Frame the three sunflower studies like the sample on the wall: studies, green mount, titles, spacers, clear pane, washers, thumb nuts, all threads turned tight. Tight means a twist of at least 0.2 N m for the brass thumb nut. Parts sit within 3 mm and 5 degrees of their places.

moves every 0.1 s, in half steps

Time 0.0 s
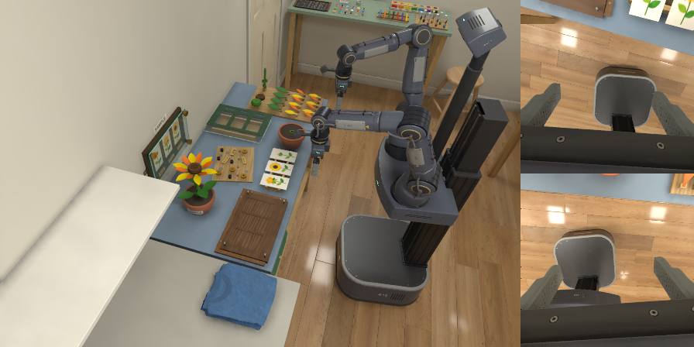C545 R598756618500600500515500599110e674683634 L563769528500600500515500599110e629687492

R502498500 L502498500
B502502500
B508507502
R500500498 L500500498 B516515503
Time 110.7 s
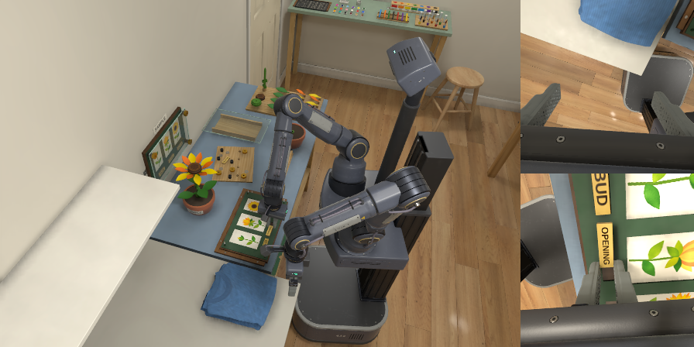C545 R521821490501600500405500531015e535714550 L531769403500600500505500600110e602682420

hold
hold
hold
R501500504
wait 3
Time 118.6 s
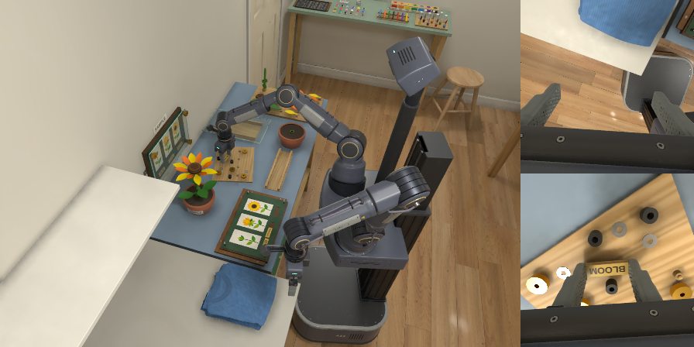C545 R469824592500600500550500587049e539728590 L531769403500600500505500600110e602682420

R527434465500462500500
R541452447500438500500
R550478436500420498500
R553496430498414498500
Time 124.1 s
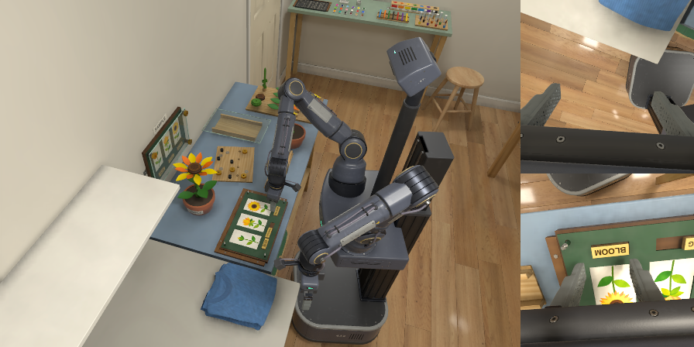C545 R523816515500600500465500406047e540716578 L540769392500600500505500600110e608682421

R430474574500520500500e527498556
R424492577500522500494e518512549
R421500581500522500500e513516542
R421500581500522502494e510516535
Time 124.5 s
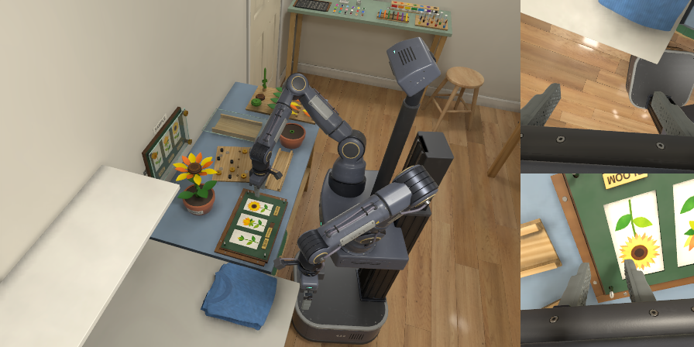C545 R507814532501600500451500413035e544717588 L540769392500600500505500600110e608682421

R423500581500522502500
R421502581500524500494
R419502581502524500500
R421500581502522500497
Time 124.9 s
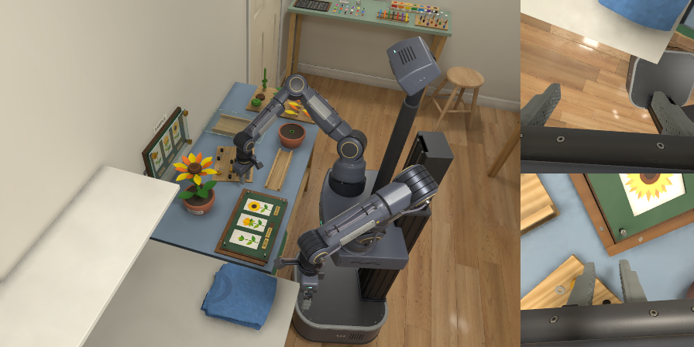C545 R490814549501600500437500422025e545721593 L540769392500600500505500600110e608682421

R424502579500522502500
R428504576500522502500
R442508561502518502500
R458512543502512500500
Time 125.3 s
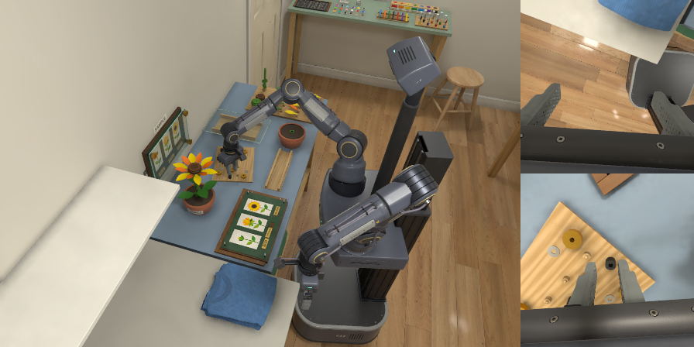C545 R476816563500600500427500432025e542727595 L540769392500600500505500600110e608682421

R479508522
hold
R502498500500500502500
hold
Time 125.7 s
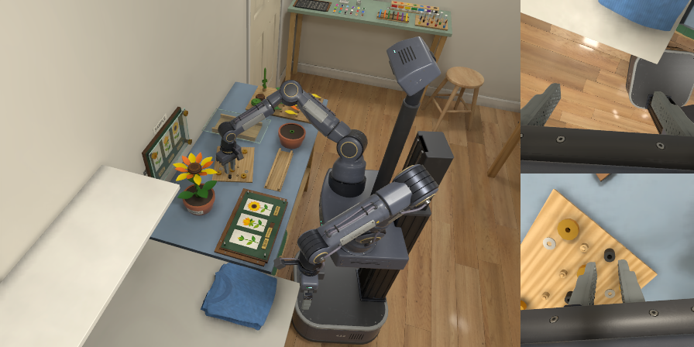C545 R475817565500600500426500433025e541729595 L540769392500600500505500600110e608682421

hold
hold
hold
R502498498
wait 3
R500520496e492520501
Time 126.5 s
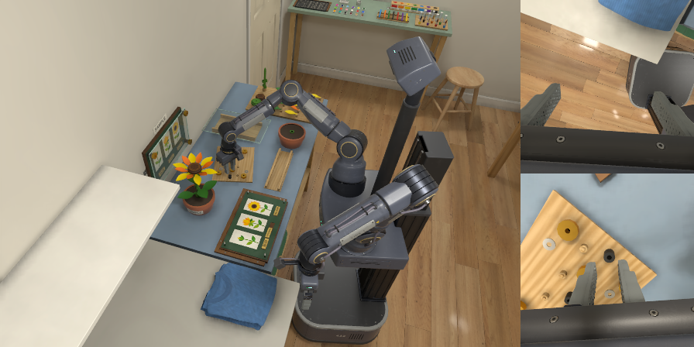C545 R475817565500600500426500433025e541729595 L540769392500600500505500600110e608682421

R499542492
R501548494
R500534498
R502518500
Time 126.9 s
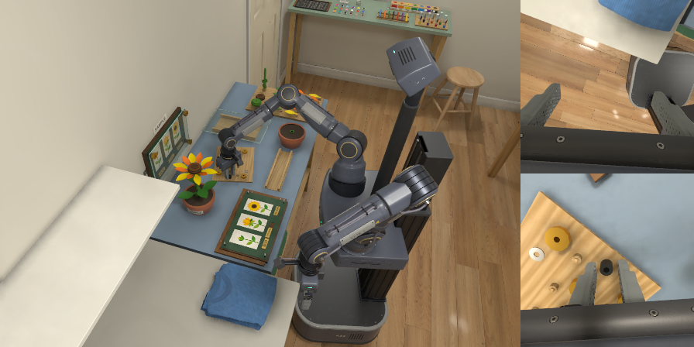C545 R474824563500600500426500433025e539734594 L540769392500600500505500600110e608682421

hold
hold
R502498500500500500492
hold
hold
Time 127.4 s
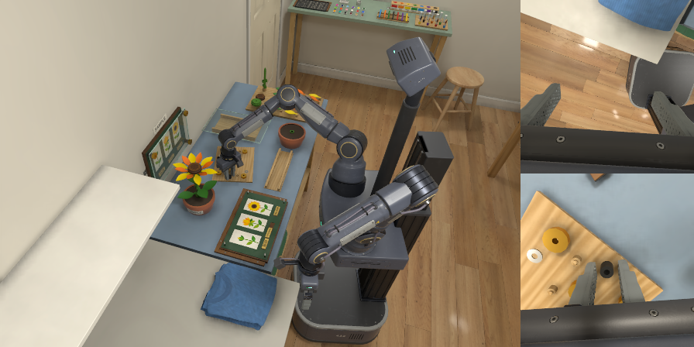C545 R474826564500600500426500433020e539734594 L540769392500600500505500600110e608682421

hold
R502500500500500500493
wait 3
R502500500500500500494
R502496500
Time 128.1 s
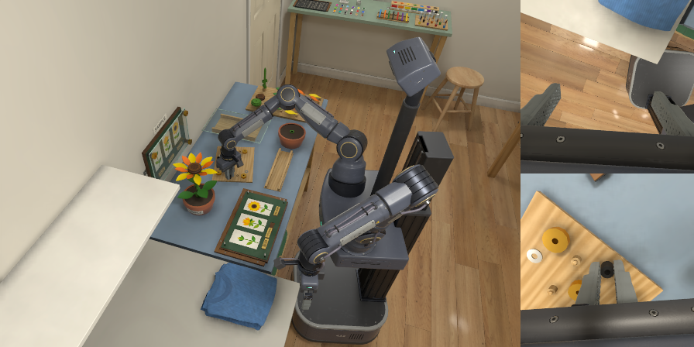C545 R474826563500600500426500433015e538734594 L540769392500600500505500600110e608682421

R502478500
R502454496
R513436479
R528434457
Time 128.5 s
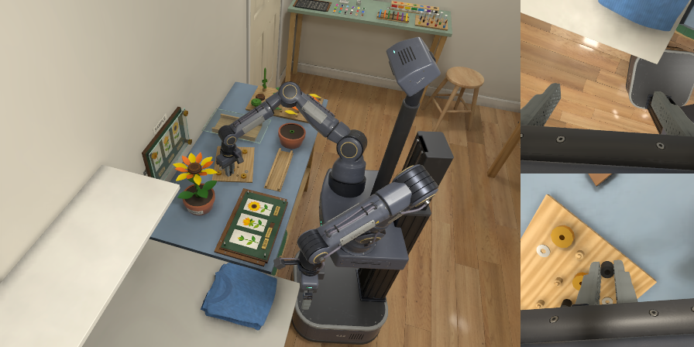C545 R475818562500600500426500433015e540730594 L540769392500600500505500600110e608682421

R545454431
R555478414
R558494406e495480475
R555498402
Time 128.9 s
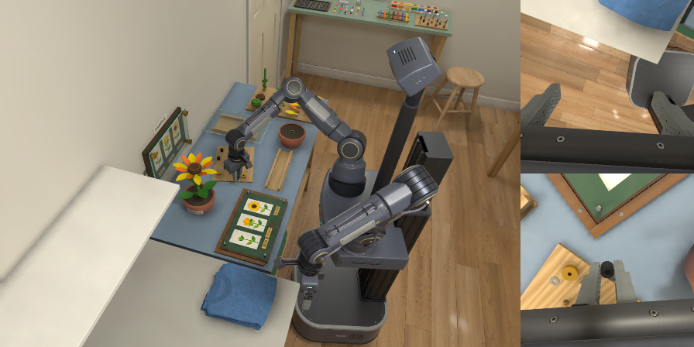C545 R485812545500600500426500433015e542722589 L540769392500600500505500600110e608682421

R553498398
R547496397
R543496397
R537498398
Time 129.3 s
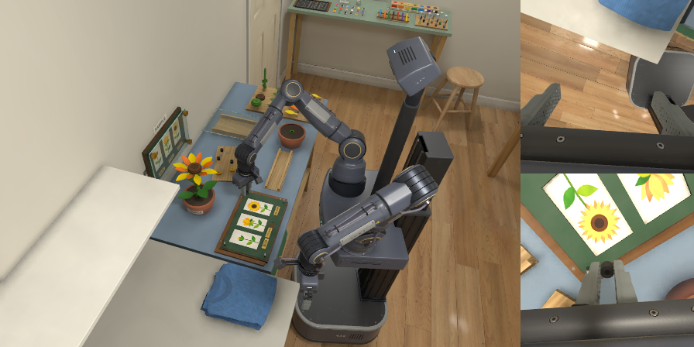C545 R495812524500600500426500433015e538719579 L540769392500600500505500600110e608682421

R533498393e474506436
R532498391e472510432
R529498393e475510426
R530496391e480508421
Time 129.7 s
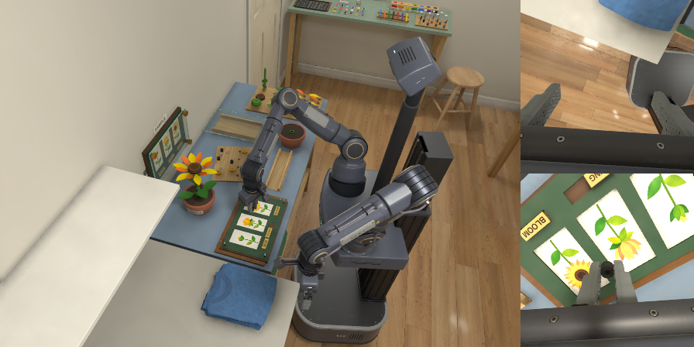C545 R501812501500600500426501433015e533720565 L540769392500600500505500600110e608682421

R529498393e484512419
R532496391e487514414
R529498393e491514412
R527498395e495516413
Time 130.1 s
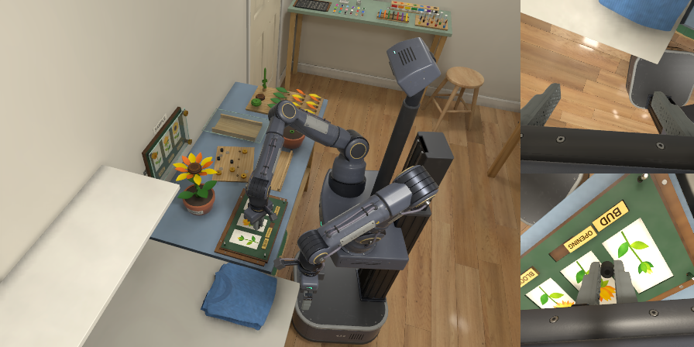C545 R507811478501600500426501433015e530723547 L540769392500600500505500600110e608682421

R529498397e501518411
R528496403e506518418
R522496424e506518434
R514498449
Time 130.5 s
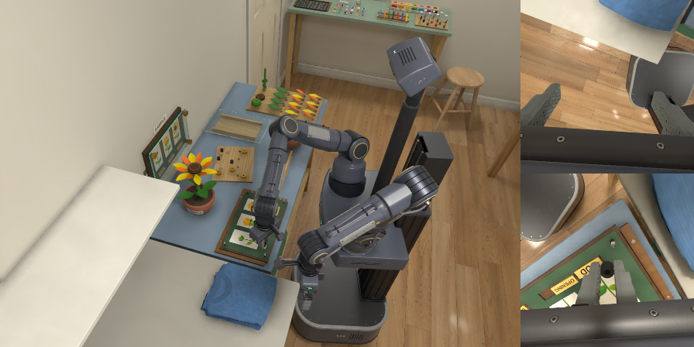C545 R512811458500600501426501433015e530726530 L540769392500600500505500600110e608682421

R509500475
R505498493
hold
hold
hold
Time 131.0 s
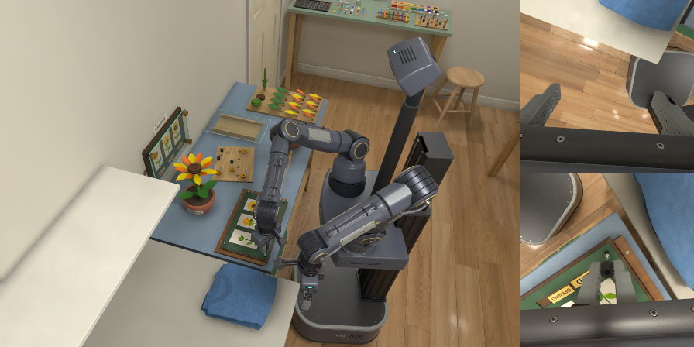C545 R513811455500600500426500433015e531727527 L540769392500600500505500600110e608682421

hold
hold
R501498504
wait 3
R502508502
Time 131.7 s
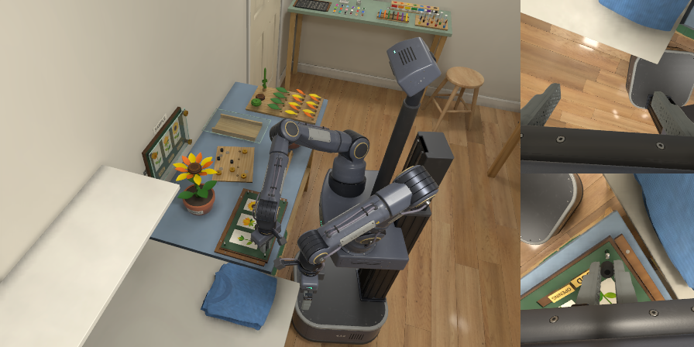C545 R513811455500600500426500433015e531727527 L540769392500600500505500600110e608682421

R502518502
R502526502
R502524502
R504522502
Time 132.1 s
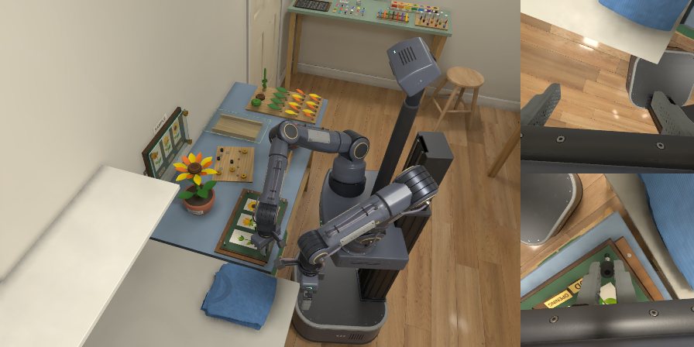C545 R513816455501600500426501433015e530729526 L540769392500600500505500600110e608682421

R502518500
R502518500
R502524502
R502526502
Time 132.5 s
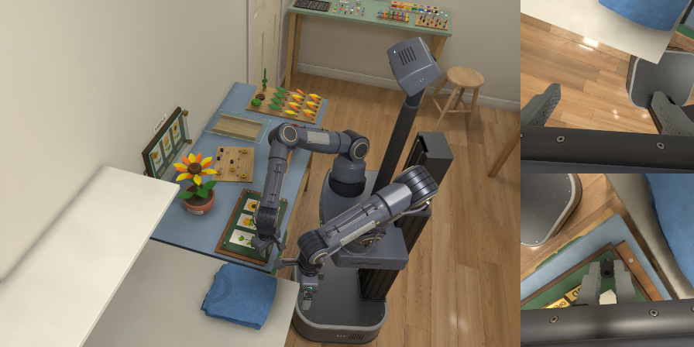C545 R513820455500600500426500433015e529731526 L540769392500600500505500600110e608682421

R502524502
R502514502
hold
R502498502
hold
R502498502500500500510
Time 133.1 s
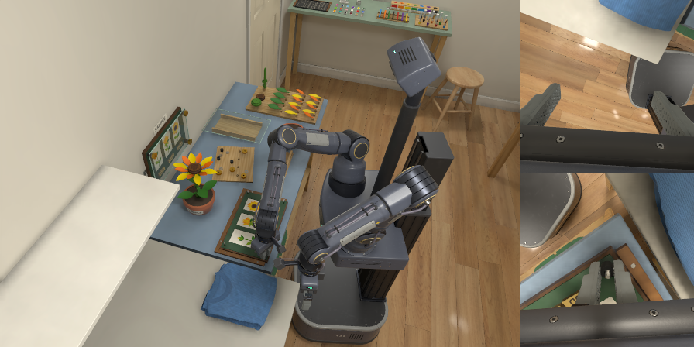C545 R513824455500600500426500433015e529733525 L540769392500600500505500600110e608682421

hold
hold
hold
R502494500
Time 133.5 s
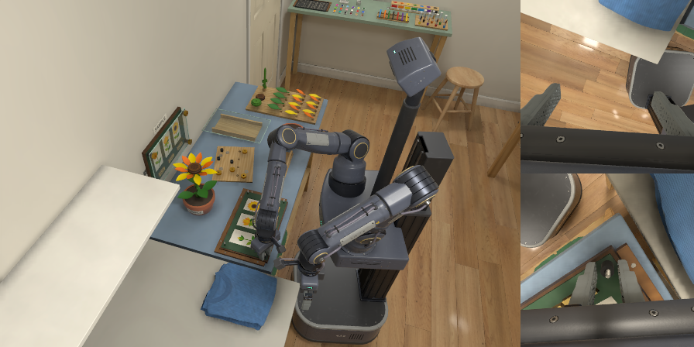C545 R513823455500600500426501433025e529733525 L540769392500600500505500600110e608682421

R502478500
R499460506
R494452532
R485456559500502502500
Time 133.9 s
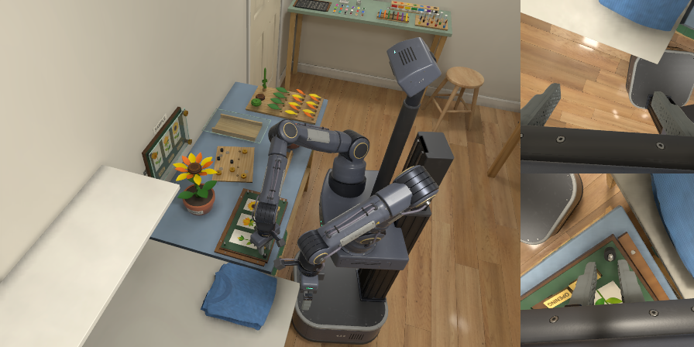C545 R512816459500600500426500433025e530729528 L540769392500600500505500600110e608682421

R477474586500504500500e495476576
R474490599500506500500e493484586
R471500607500506500500
R473500605500504500500
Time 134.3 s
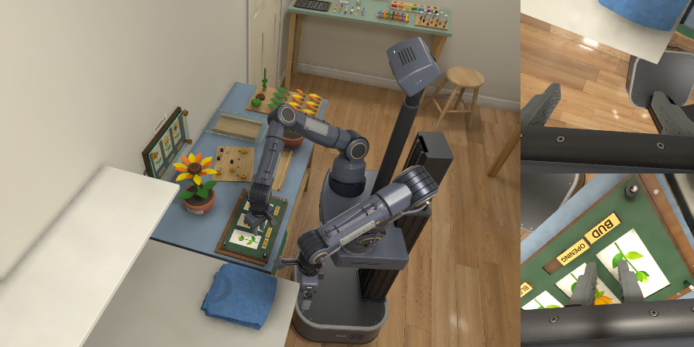C545 R506814480500600500423500436025e529724545 L540769392500600500505500600110e608682421

R473500605500504500500
R473498605500504500500
R470498609500506500500
R472500609e516496579
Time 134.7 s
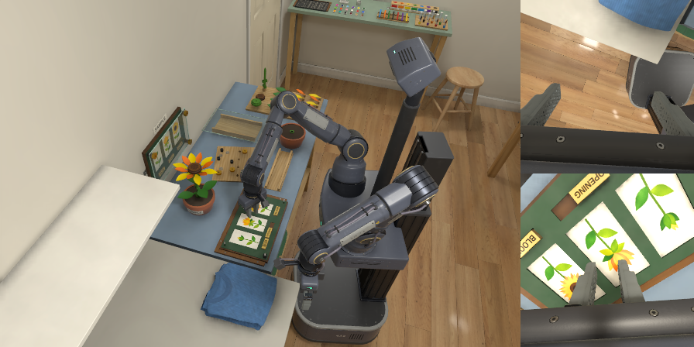C545 R500814502500600500421500439025e532721562 L540769392500600500505500600110e608682421

R473500605500504500500e517500575
R471500607502506500500e521500571
R471500605
R471500607500504500500
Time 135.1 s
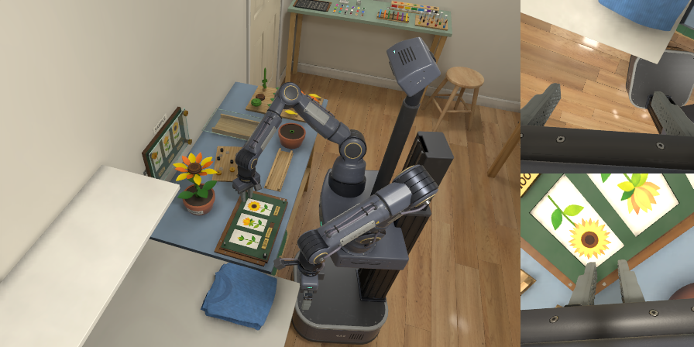C545 R494814524500600500419500441025e536720577 L540769392500600500505500600110e608682421

R473498607500506500500
R473498607500506500500
R471500607500504500500
R471500605500504500500
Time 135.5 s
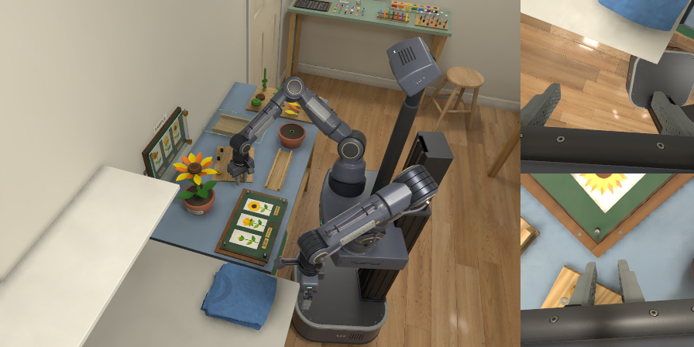C545 R488814543500600500417500444025e542721589 L540769392500600500505500600110e608682421

R471500607500506500500
R473498605e519518543
R473500607502504500500
R471500605502506500500
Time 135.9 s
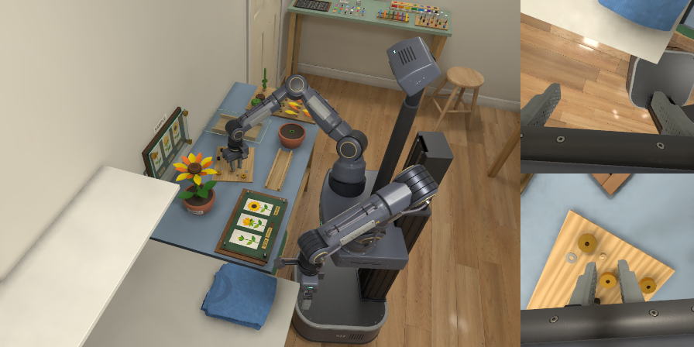C545 R481814568500600500415500447025e546724597 L540769392500600500505500600110e608682421

R471502605
R474504598500504502500
R480508580500504502500
R487510555
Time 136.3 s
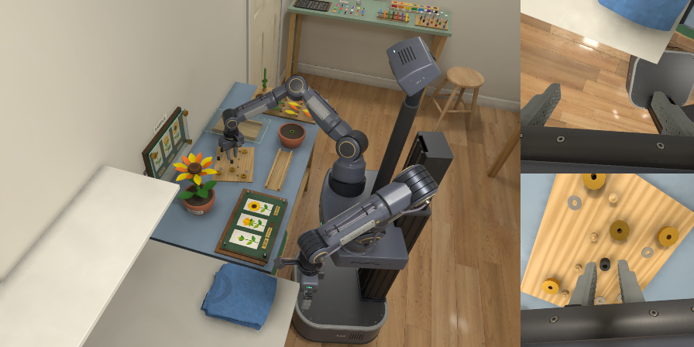C545 R476816587500600500414500450025e548728602 L540769392500600500505500600110e608682421

R492508529
hold
hold
hold
hold
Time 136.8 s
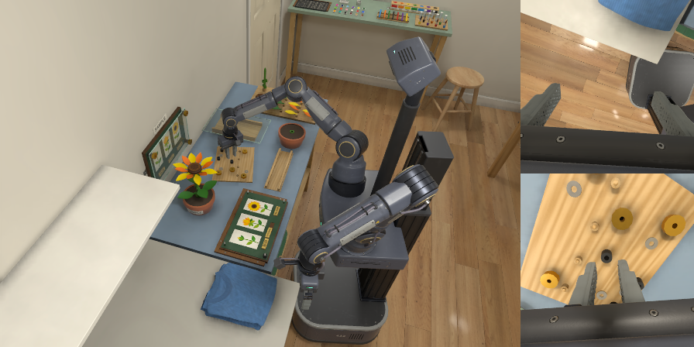C545 R475817589500600500414500450025e547730603 L540769392500600500505500600110e608682421

R502498498
R502498496
hold
hold
hold
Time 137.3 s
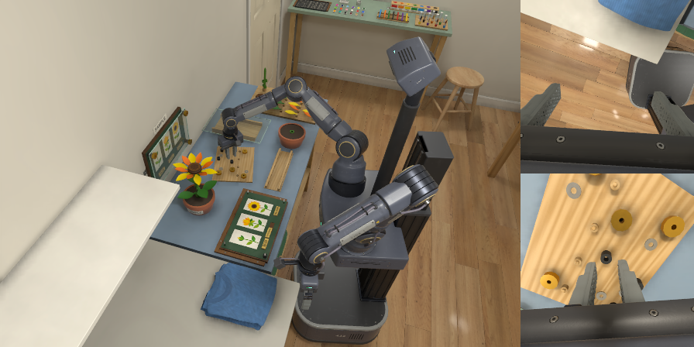C545 R476817589500600500414500450025e547729603 L540769392500600500505500600110e608682421

R502522500
R502542500
R504548500
R502534500500502500500e493524505
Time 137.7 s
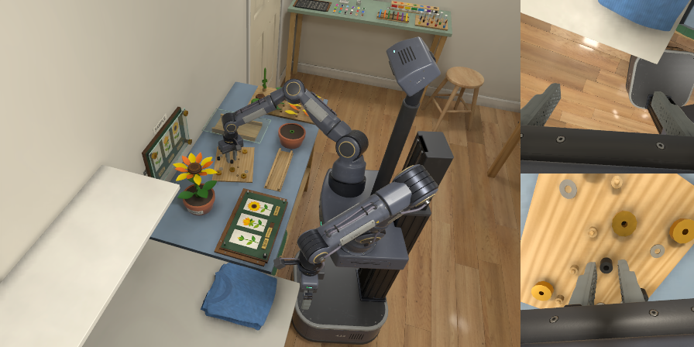C545 R476824589500600500414500450025e546733603 L540769392500600500505500600110e608682421

R502518500
hold
hold
R502498498500500500492
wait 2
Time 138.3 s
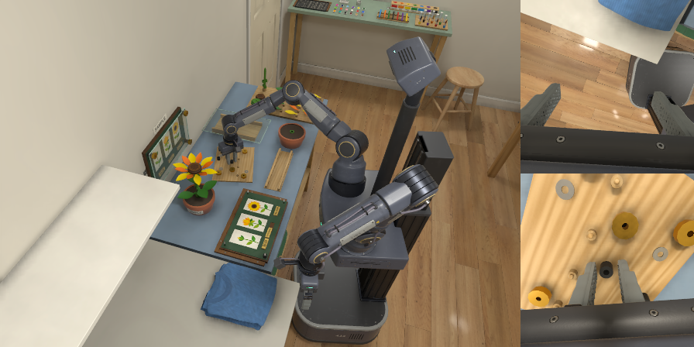C545 R476826589500600500413500450025e545735603 L540769392500600500505500600110e608682421

hold
R502498500500500500493
hold
hold
hold
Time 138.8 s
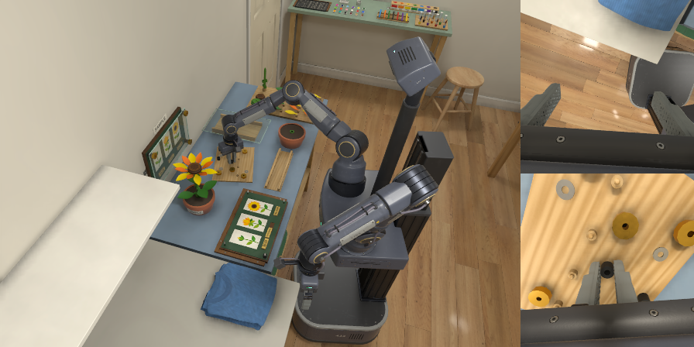C545 R476826589500600500413500450015e545735603 L540769392500600500505500600110e608682421

R502476500500500500493
R502454496
R507436475500504500500
R514436449500510500500
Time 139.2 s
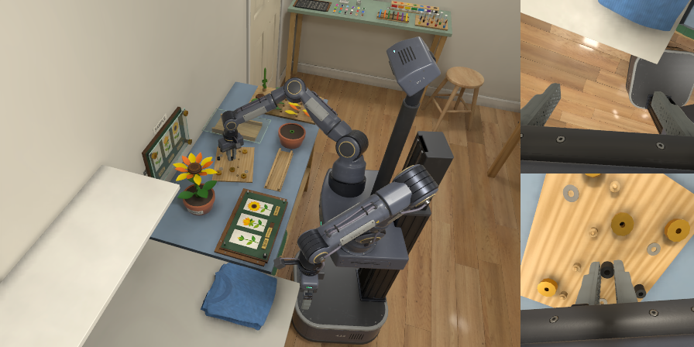C545 R476818587500600500413500451015e547730603 L540769392500600500505500600110e608682421

R522454422500516500500
R528478403500520500500
R529494393500522500500e490476469
R530496389500524500500e484482466
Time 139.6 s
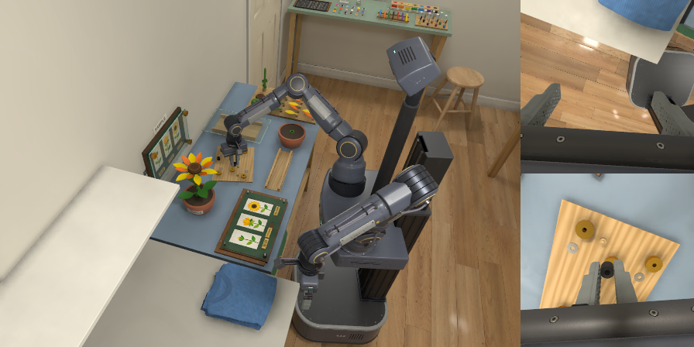C545 R480812571500600500408500462015e547722596 L540769392500600500505500600110e608682421

R531498393500522500500
R532498391500522500500
R532498389498524500500
R530496391498524500500
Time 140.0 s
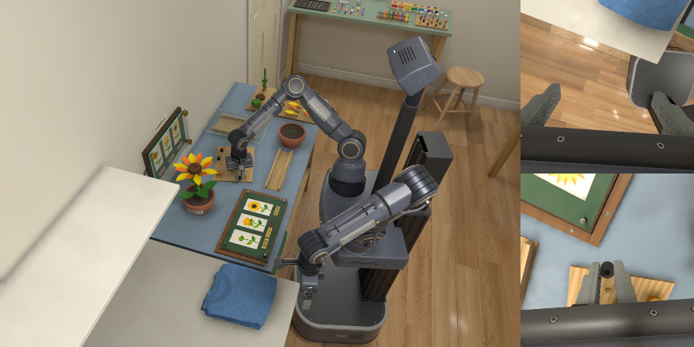C545 R486812548500600501403500477015e543718587 L540769392500600500505500600110e608682421

R529498393500522500500
R530498391500522500500
R525498392500520500500
R522496390498516500500e472508434
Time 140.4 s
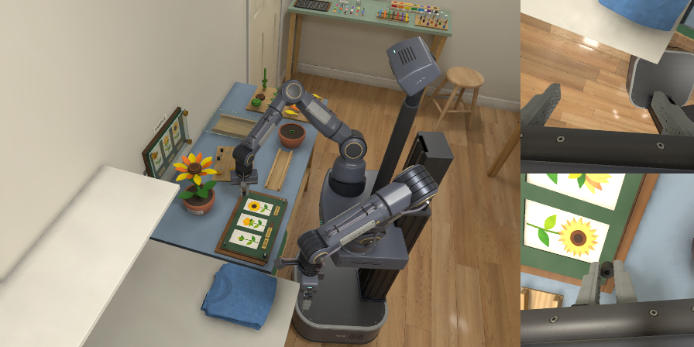C545 R493812522500600501400500495015e538716574 L540769392500600500505500600110e608682421

R510496390e470518432
R495496391500498500500e467526425
R479498393500484500500e466534417
R465498395500474500500e468542415
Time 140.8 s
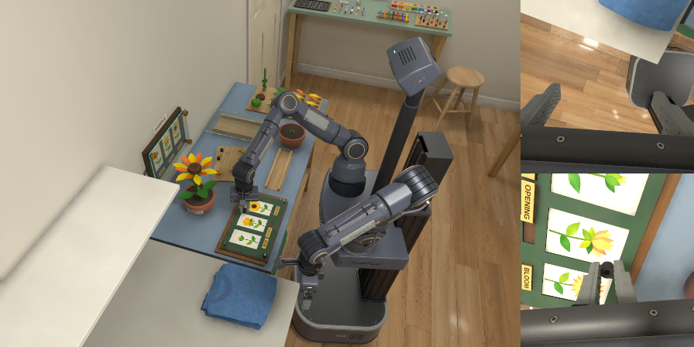C545 R493811502501600501400501496015e531721558 L540769392500600500505500600110e608682421

R452498401498464502500
R445498407498458502500
R442498412500458502500
R444496414500458502500
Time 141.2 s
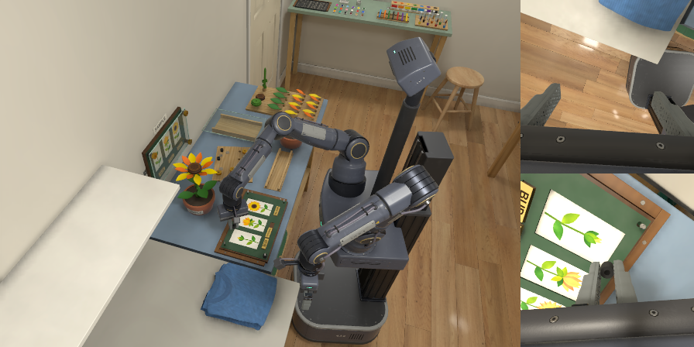C545 R481811479501600500406501467015e526732539 L540769392500600500505500600110e608682421

R454496432500466502500
R467498456500476502500
R484498480
hold
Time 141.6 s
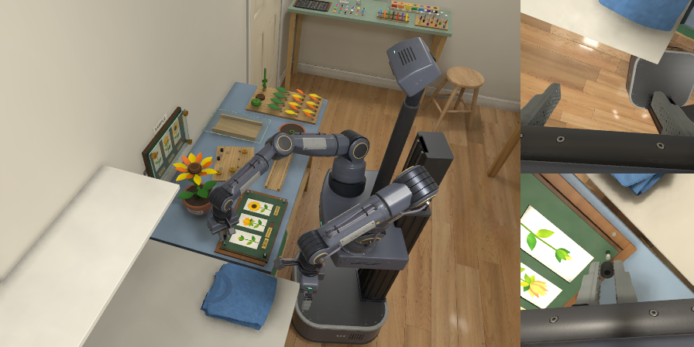C545 R473811468500600500413501450015e527741524 L540769392500600500505500600110e608682421

hold
hold
hold
hold
R501498504
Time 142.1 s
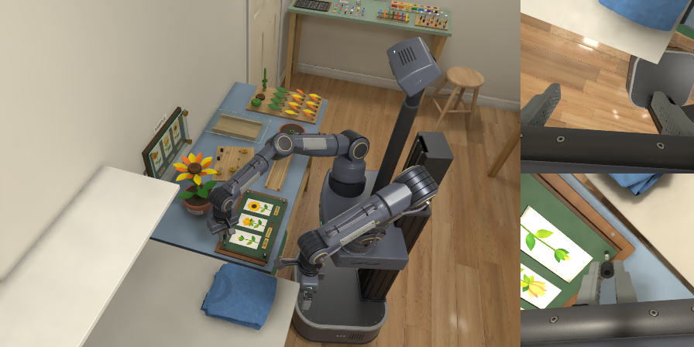C545 R473811468500600500413500451015e527741524 L540769392500600500505500600110e608682421

R503498504
hold
hold
hold
R502508502
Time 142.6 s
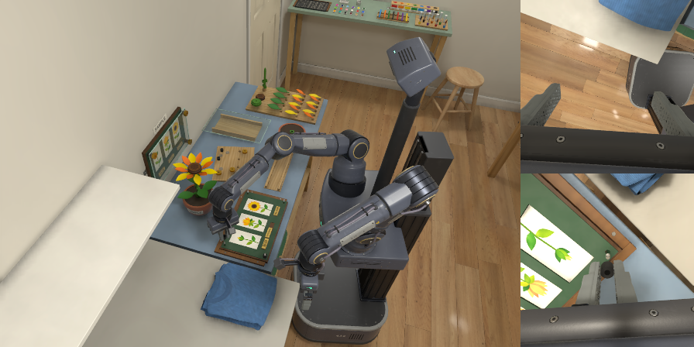C545 R473811468500600500413500451015e526741525 L540769392500600500505500600110e608682421

R502518502
R502524502
R502522500
R502520500
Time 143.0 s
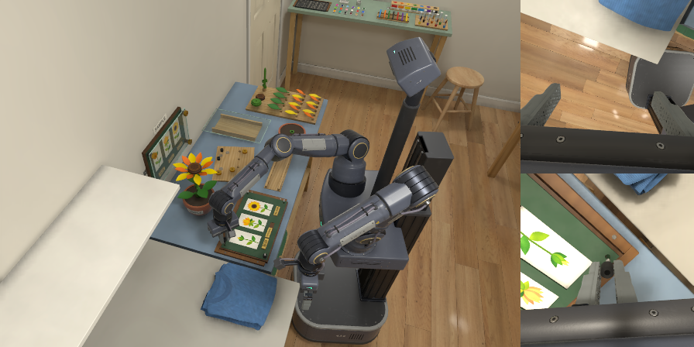C545 R474816468500600500413500451015e526743525 L540769392500600500505500600110e608682421

R502518502
R502520502
R504522502
R502524502
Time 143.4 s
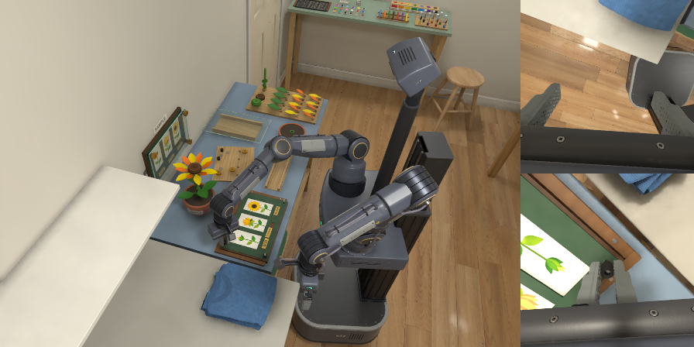C545 R473821468500600500413500451015e526745525 L540769392500600500505500600110e608682421

R502522502
R502514502
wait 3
R504498500500500500510
hold
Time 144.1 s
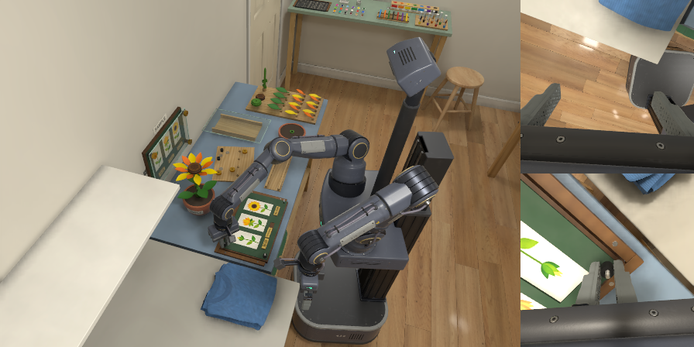C545 R473823468500600500413500451015e525747524 L540769392500600500505500600110e608682421

hold
R502498502
R502488502
R502468502
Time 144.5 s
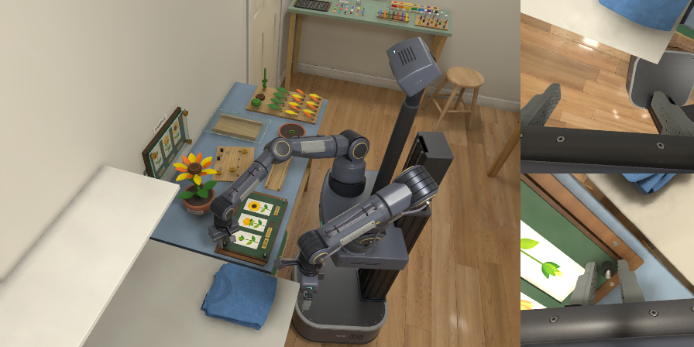C545 R474823468500600500413500451025e525746524 L540769392500600500505500600110e608682421

R502440500
R502416500
R502398502e510462501
R502390502
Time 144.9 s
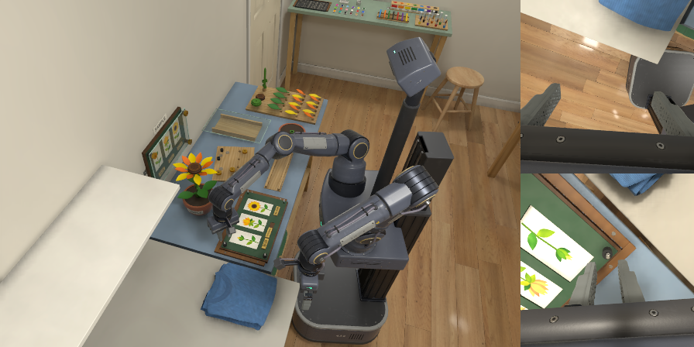C545 R474807468500600500413500451025e527739525 L540769392500600500505500600110e608682421

R502386502
R504386502
R509384507
R520386515
